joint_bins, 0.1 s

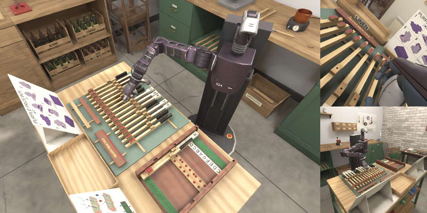R joints 115 109 -114 116 61 -62 38, 363 -479 84, 1 1 -100, 91 -40 0, 23, tips 13 15 91, 14 65 91, 5 37 62, -8 34 55, -17 33 50. Torso joints 564. Base. Camera 967 8 967, -56 -27 -78, -44 90 0

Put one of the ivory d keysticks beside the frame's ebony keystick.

130 135 131 117 137 130 107 74 128 128 128 128 128 128 128 128 128 128 128 128 128 128 128 129 128 128 128
